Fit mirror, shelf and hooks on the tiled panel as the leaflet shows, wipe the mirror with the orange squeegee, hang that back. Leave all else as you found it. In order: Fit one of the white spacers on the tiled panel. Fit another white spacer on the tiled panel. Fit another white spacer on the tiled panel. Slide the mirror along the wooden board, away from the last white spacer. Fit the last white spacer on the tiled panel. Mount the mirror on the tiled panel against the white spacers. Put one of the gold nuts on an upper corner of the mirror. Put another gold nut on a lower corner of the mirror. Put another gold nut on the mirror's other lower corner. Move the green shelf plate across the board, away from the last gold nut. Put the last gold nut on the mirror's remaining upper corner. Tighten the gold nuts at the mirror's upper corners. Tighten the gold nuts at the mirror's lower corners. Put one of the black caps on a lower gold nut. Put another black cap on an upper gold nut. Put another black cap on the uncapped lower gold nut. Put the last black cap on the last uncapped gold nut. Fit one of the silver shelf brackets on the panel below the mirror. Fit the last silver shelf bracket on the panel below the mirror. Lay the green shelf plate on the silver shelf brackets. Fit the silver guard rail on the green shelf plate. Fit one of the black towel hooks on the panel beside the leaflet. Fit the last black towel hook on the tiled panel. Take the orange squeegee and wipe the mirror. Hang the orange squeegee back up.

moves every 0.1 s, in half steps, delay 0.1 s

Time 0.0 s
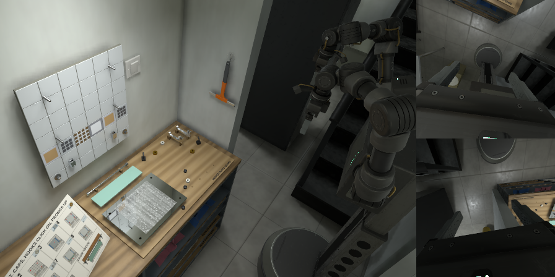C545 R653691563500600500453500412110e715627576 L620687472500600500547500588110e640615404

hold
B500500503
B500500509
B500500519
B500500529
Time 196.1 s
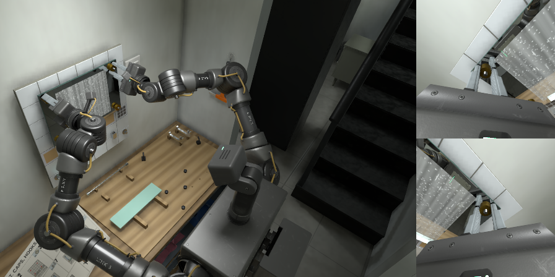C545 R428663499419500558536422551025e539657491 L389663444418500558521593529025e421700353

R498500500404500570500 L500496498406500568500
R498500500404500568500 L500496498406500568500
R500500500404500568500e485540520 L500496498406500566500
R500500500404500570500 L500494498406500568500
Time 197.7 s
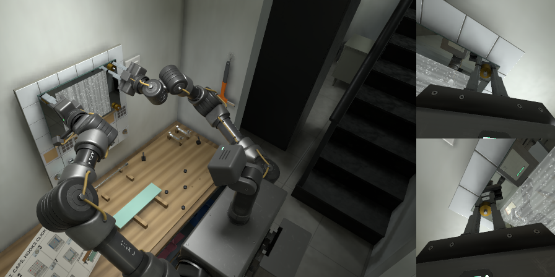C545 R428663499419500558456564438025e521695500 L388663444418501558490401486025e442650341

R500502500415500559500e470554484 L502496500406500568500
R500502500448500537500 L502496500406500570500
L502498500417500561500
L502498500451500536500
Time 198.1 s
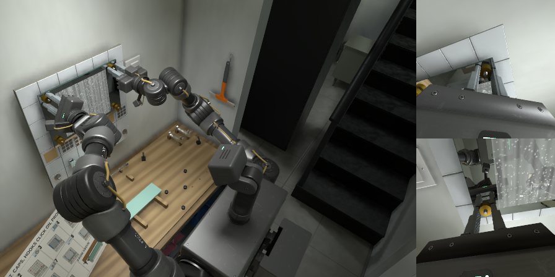C545 R428663499419500558442502419025e516705497 L388663444419501558535421550025e452641344

R500502500500500498500 L502498500482500514500
hold
hold
R500500498500500500500
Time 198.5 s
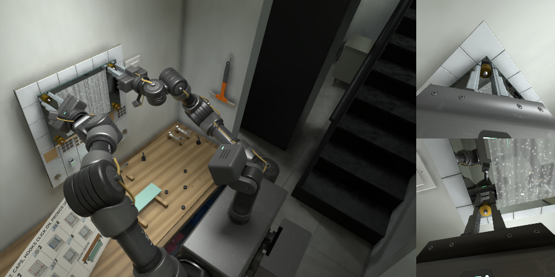C545 R428663499419499558442500419025e515706497 L388663444419501558547441566025e456639345

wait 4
R500500498500500500500
hold
hold
hold
R500500498500500500515 L502498500502500500515
R500500498500500500511 L502498500502500500511
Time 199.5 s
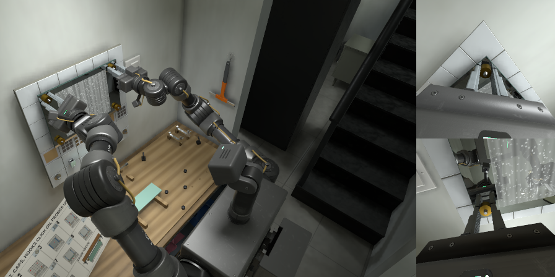C545 R428663499419499558442499419025e515706497 L388663444419501558547441566025e456639345

hold
hold
hold
hold
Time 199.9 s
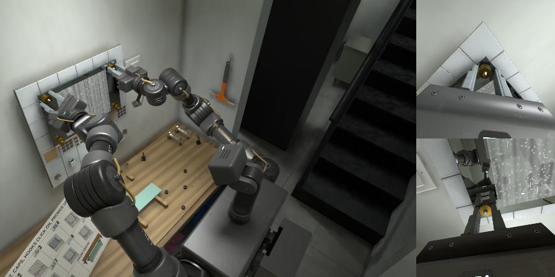C545 R428663499419499558442498419025e515706497 L389662444419500558547441566036e456639345

hold
hold
R500498500516500488500 L502500500514500490500
R500500500552500463500 L502500500549500464500
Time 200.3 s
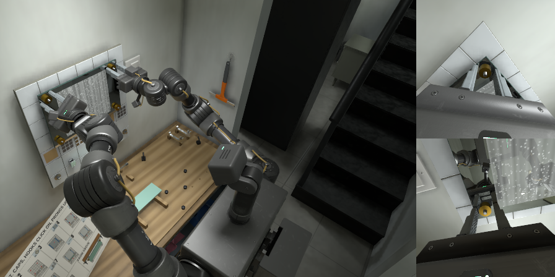C545 R428663499419499558442499419036e515706497 L389662444419500558547441566036e456639345

R500500500583500441500 L500500498581500442500
R500500500594500432500e540432518 L498500498594500434500
R500500500596500432500 L498500498596500432500
R500500500596500432500 L500498500596500434500
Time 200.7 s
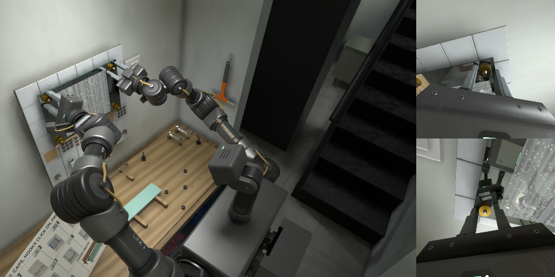C545 R428663499419500558452556432036e521696500 L389663444419501558520406528036e448644342

R500500500594500432500 L500498502596500434500
R500498500594500432500e529440498 L500500502596500432500
R500500500594500432500 L500500500596500432500
R500500500596500432500 L500500498596500432500e464546501
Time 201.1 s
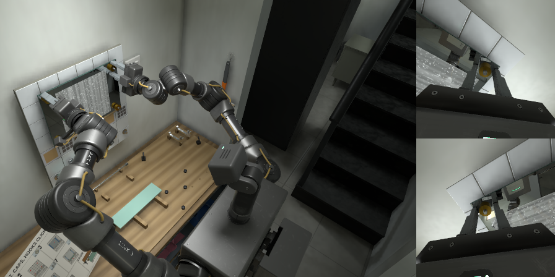C545 R428663499419500558491599488036e527685501 L389662444419500558473411463036e438653341

R502500500596500432500 L500500498596500434500
R502498500594500432500 L500498500596500434500
R500498500594500432500e522450487 L500500500596500432500
R500500500596500432500 L500500500596500432500
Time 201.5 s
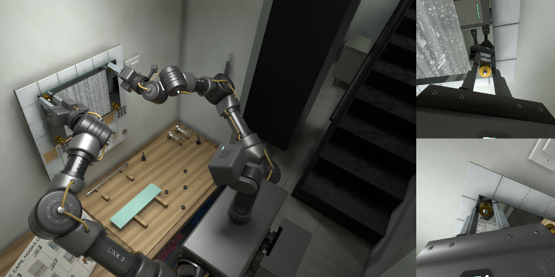C545 R428663499418500558536578552036e532675500 L389662444419500558444474421036e430664341

R500500498583500443500 L500500500596498432500
R502500498547500466500 L500500500596498432500
L500500502583500443500e482552514
L500500500547500468500
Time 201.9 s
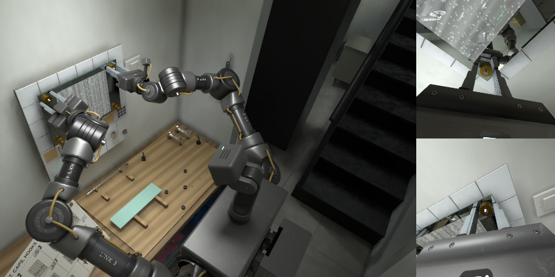C545 R428663499418500558556522580036e535667497 L389662444418500558452555432036e425676344

hold
hold
hold
R500500500
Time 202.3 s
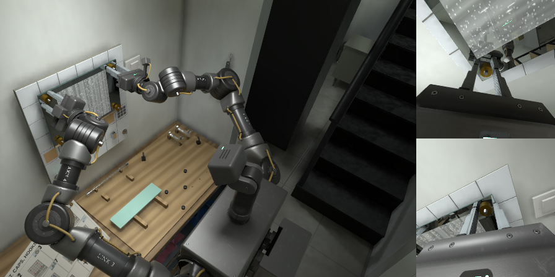C545 R428663499418500558557521580036e535667497 L389662444418500558461574445036e423680345

L500500502500500500500
R498500500500500500480 L498500502500500500480
R500500500 L500500500
hold
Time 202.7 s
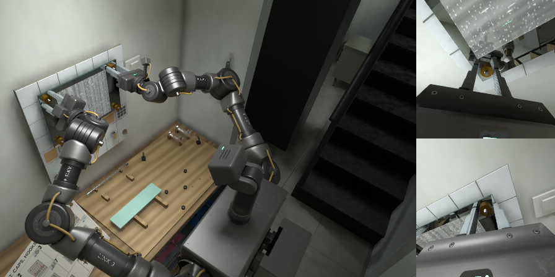C545 R428663499418500558557521580036e535667497 L389662444418500558461574445036e424680345

hold
hold
hold
R500498498486500510500 L502498500486500510500
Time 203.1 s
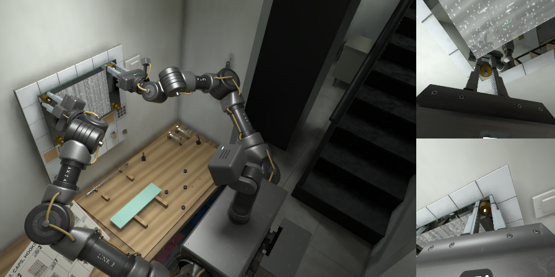C545 R428663499418500558557521580026e535667497 L388663444418500558461574445026e423680345

R500498498451500534500e493518507 L502498500451500534500
R500498498419500558500 L502498500419500558500
R500498498406500566500 L502498500406500566500
R500498498402498569500 L502498500404502568500
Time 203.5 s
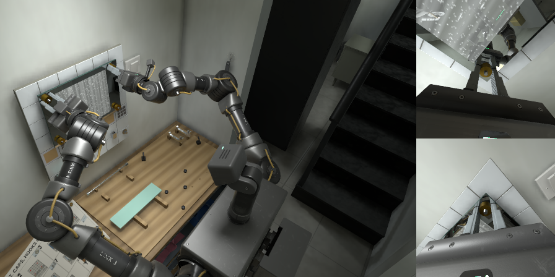C545 R427663499419500558545563563026e534671498 L388663444418500557446535423025e426674344

R500500500404498570500e482546512 L502498498406502566500
R502500500404500570500 L502498498406500568500
R502500500404500568500 L502498498404500568500e539440493
R502500500404500568500 L500498498404500568500
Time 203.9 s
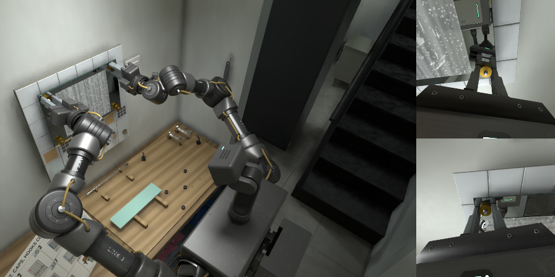C545 R427663499418500558503600504026e529680501 L389663444419500558448454427025e431663341

R502500500404500568500 L500498498404500568500
R500500500507500495500 L502500500507500495500
hold
hold
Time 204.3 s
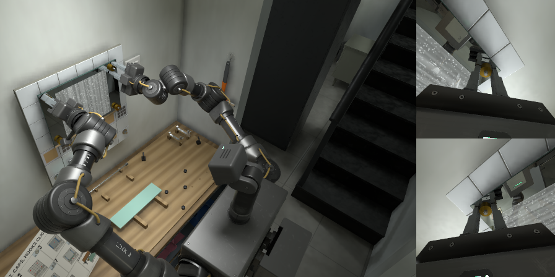C545 R428663500418500558484596478027e525688501 L389663445418500558460428443025e437655341

hold
hold
L502500500464500525500
L502500500426500552500
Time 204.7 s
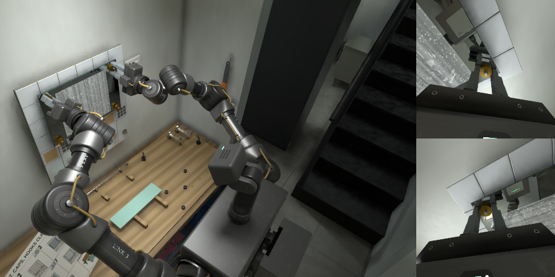C545 R428663499419500558487598482026e527686501 L389663445418500558459430442025e435657341

L502500500406500566500e546450502
L500498500404500568500
L500498500402500569500
R500500500500500500500 L500500500509500495500
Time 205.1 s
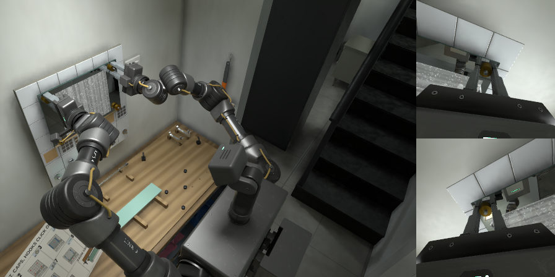C545 R428663499418500558487598482026e527686501 L389663445419501558499400500027e443649342

hold
hold
hold
hold
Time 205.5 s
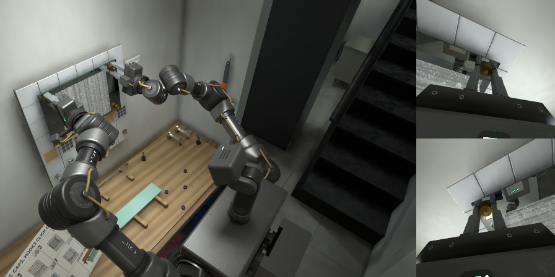C545 R428663499419500558487598482026e527686501 L389663445419500558491401487025e442650342

R500500500500500500515 L498500500500500500512
R500500500500500500511
hold
hold
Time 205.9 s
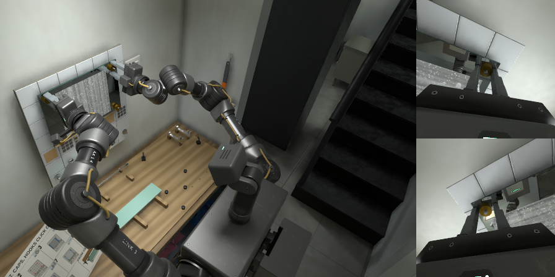C545 R428663500419500558487598482038e527686501 L389663445419500558491401487031e442650342

hold
hold
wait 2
R520500485e501490496 L522500485
R540508471e507470493 L543508469
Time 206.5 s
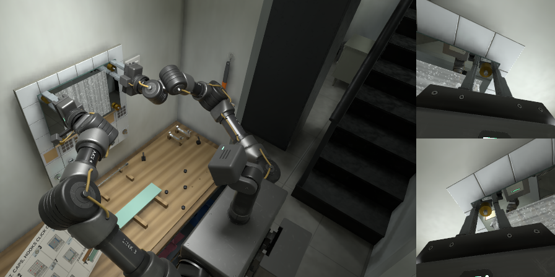C545 R428663499419500558487598482037e527686501 L389663445419500558491401487037e442650342

R545534466509500495500e521454495 L547534466507500495500
R536566473518500488500e531444494 L534568472514498490500
R518594488523502481500e527454496 L516596486518498486500
R504610503525502479500e513468494 L502612498518500486500
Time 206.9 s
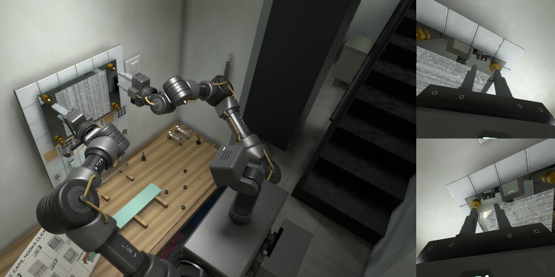C545 R436672493418499558492599491037e530678500 L397672438419500558487403481037e441650340

R495616505525500479500e500478488 L495616503518500486500
R498612502525500479500e488482482 L498612500520500485500
R502608498525500479500e472504482 L503610496520500485500
R502602498525500481500e465528491 L501602496520498487500e475564537
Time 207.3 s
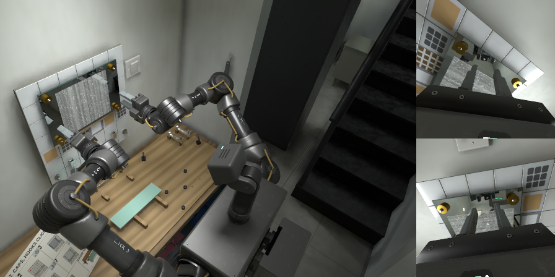C545 R436695494418500558506599509037e531673498 L397695439419501558477408468037e434661345

R484584510518500484500e483530506 L484580510514498490500e482548528
R466556526512500489500e505510509 L468554526509500493500e490528513
R466524530e514488504 L464526527
R475504519 L473510519
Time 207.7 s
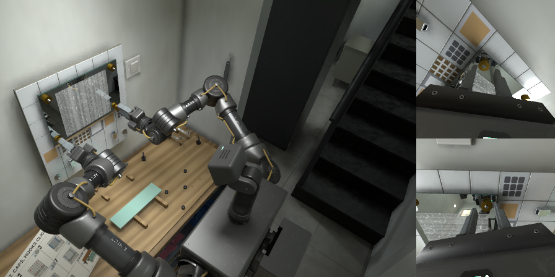C545 R431711497419501558515597520037e527677498 L393710442418500558471413460037e430671350

R487494506 L487496506
hold
R500498500502500500500 L500498500500500500500
hold
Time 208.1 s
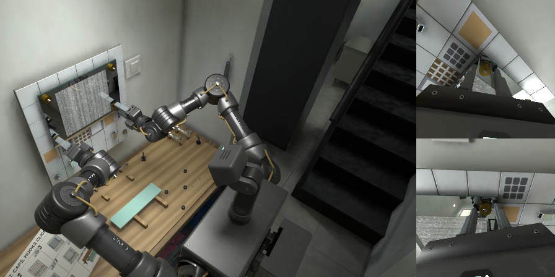C545 R429710498419500558515597521037e529675497 L390710443418500558471413460037e431670351

hold
hold
R500496498538500473500 L502498498538500473500
R500498498576500448500 L502498498576500446500
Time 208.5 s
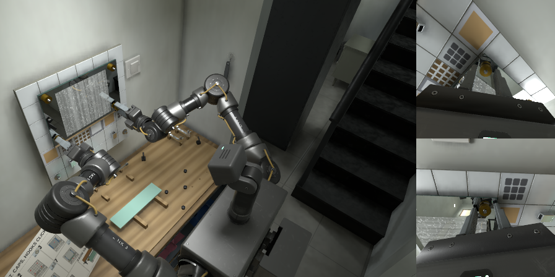C545 R429711499419500558517596523037e529675497 L390710443418500558470414458037e431670351

R498498498594500434500e487454462 L499502496596500432500
R497500495594500432500e494482483 L495500495596500434500
R500500500596500430500e499496496 L498500500596500434500
R503500505596500432500e500500500 L503498505596500434500
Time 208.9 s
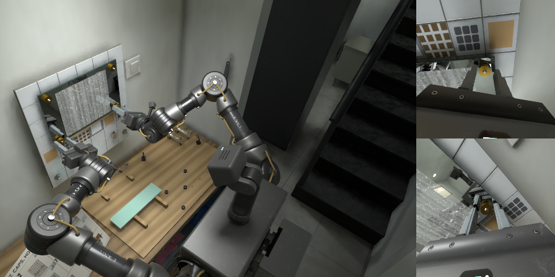C545 R429710498418500558551546572037e526667491 L390710443418501558443479420037e421684344

R503500505596500434500e499496496 L506498503596500434500
R502500500596500432500e498500498 L504498501596500432500
R499498496596500432500e500504502 L500500498596500432500
R498500498589500438500e498500500 L498500498596500434500
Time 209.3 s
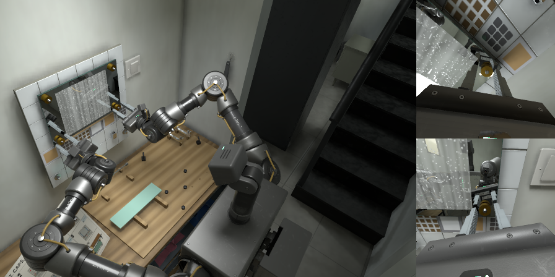C545 R429710498418500558554465576037e526667490 L390710443418501558454558433037e416701339

R500500502558500460500 L502500500596500436500
R502498502525500483500 L504498503596500436500
L504498501596500434500
L502498500596500434500
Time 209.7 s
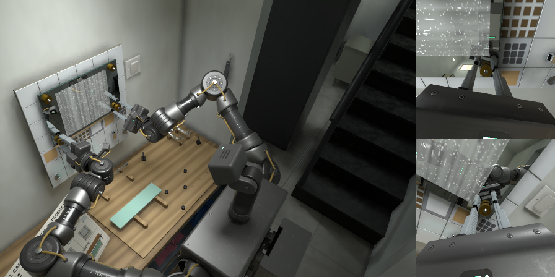C545 R429710499418500558541430558037e526666490 L390710443418500558493599490037e415713337

L500500500596500434500
L500500500591500440500
L502500502558500461500
hold
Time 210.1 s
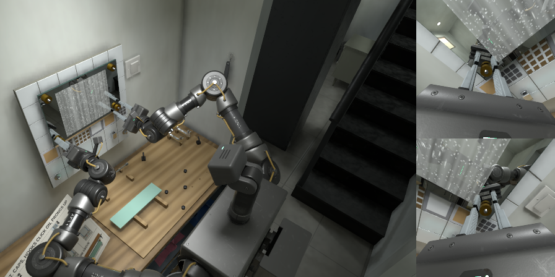C545 R429710498418500558541430558037e526666490 L390710443418500558536579551037e416724338

L502498500504500499500
hold
hold
hold
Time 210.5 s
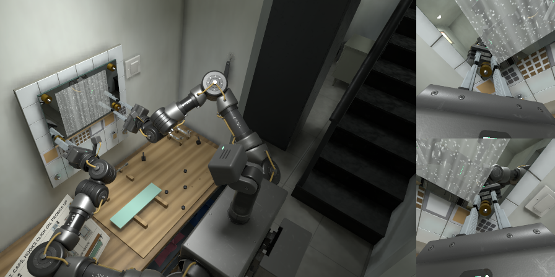C545 R429710498418500558541430558037e526666490 L390710443418500558538575554037e416725338

R500500500500500500478 L500498500500500500478
hold
hold
hold
hold
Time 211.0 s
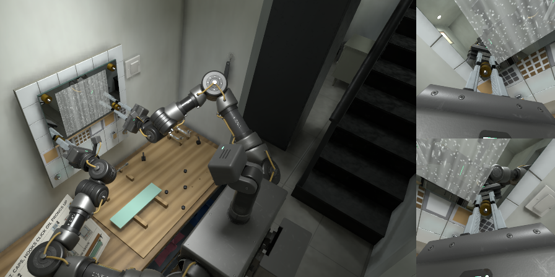C545 R429710499418500558541430558026e526666490 L390710443418500558538575554026e416725338

hold
Re503508508 L498498500
R498498502 L496498501
Re505510511
hold
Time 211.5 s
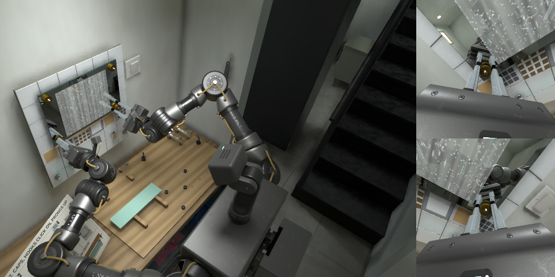C545 R429710499418500558541430558025e526667491 L390710443418500558538575554026e416726339

hold
hold
R496500501462500527500 L496498501462500527500
R496500501424500554500 L496498501424500554500
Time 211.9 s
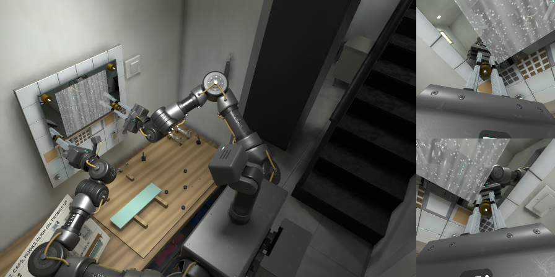C545 R429710499418500558541430558025e527668492 L390710443418500558538575554026e416726339

R497502504404500568500 L496498501404500568500
R498502502402500567500e521578549 L496498501404500570500
R498502502402500567500 L496498501404500570500
R496502501402500567500 L496496501402500569500
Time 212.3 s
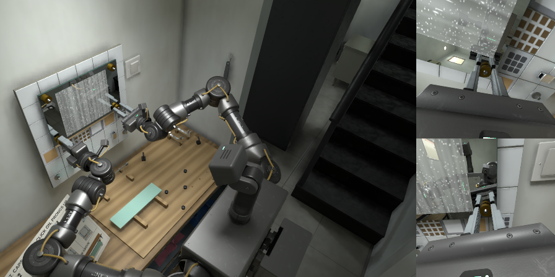C545 R429710499419500558558494581025e531682502 L390710443418500558500600500026e415717337

R496502501402500567500 L496496501404500570500
R496502501404500568500 L496496501404502570500e509416509
R496502501402500569500 L496496501404502570500
R496502501402500569500 L495496503404500570500
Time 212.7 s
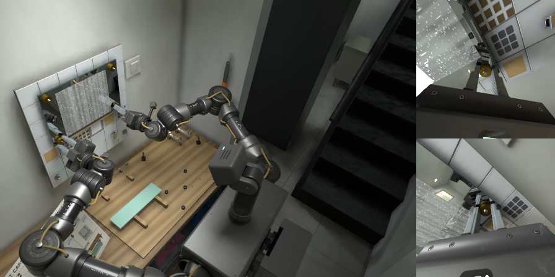C545 R429710499419500558541570558025e534698509 L390711443419501558457567439026e415705338

R496502499402500567500 L495494503406500570500
R496502499404498568500 L497494504406502570500
R496500499402498569500e506550501 L497494504403502572500
R496500499402498569500 L497494504401502571500
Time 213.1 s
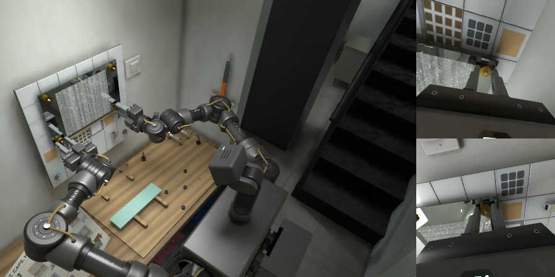C545 R429710499419500558498600497025e537712511 L390711443418501558442491419026e419689342

R496500499402500569500 L497496504404500570500
R496500499402500569500 L497496504404500570500
R496500499402498569500 L497496504404502570500
R496498499408498564500 L497496504402502569500e552442535
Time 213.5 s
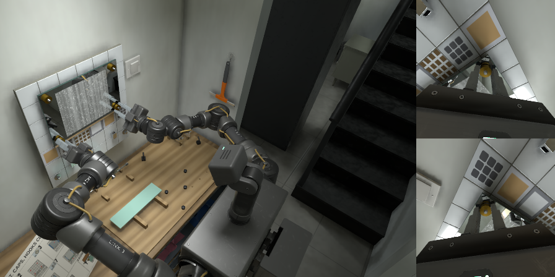C545 R429711499419500558455564438025e536723511 L390711443418501557465420451026e429672350

R496498499440500542500 L497496504402500569500e528474520
R496498499475500519500 L497496504402500569500e505496505
L497496504404502570500e504496503
L497498504404502570500e511490508
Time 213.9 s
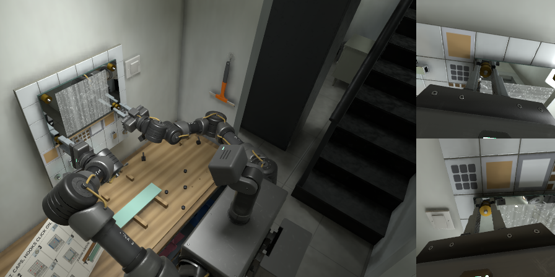C545 R429711499419500558443517420025e535731509 L390710443418501557510402516026e435666354

L497498504404500570500e522482517
L497498504402500569500
L497500504402500569500
L497500504408500564500
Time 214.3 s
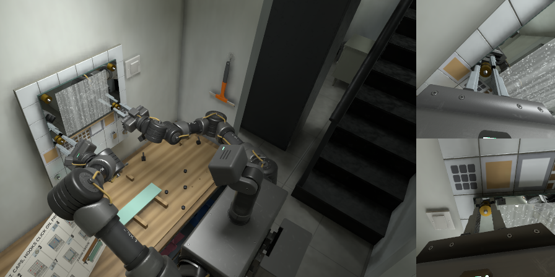C545 R429711499419500558443517420025e535731509 L390710443418500557549449570026e440662358

L497498504442500542500
L497498504475502519500
hold
hold
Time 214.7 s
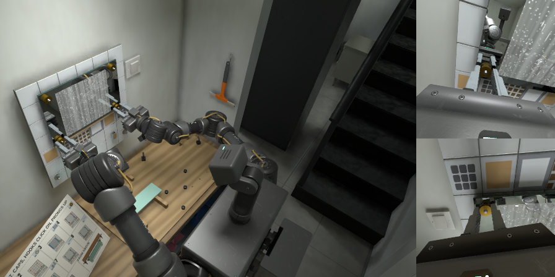C545 R429711499419500558443517420025e534730509 L390710443418500557557499582026e450656365

hold
L500500500500500500500
hold
hold
hold
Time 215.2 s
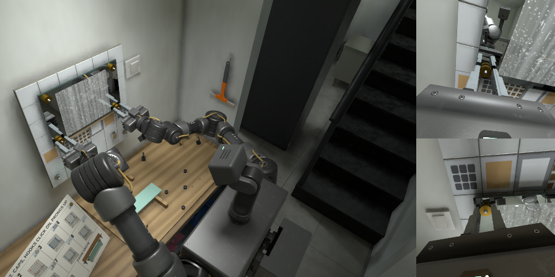C545 R429711499419500558443517420025e535730509 L390710443418500558558499582026e450656365

R498498502500500502515 L500500500500500500515
R498498502500500502511 L500500500500500500509
hold
hold
R500500500514498490500 L498500500514500490500
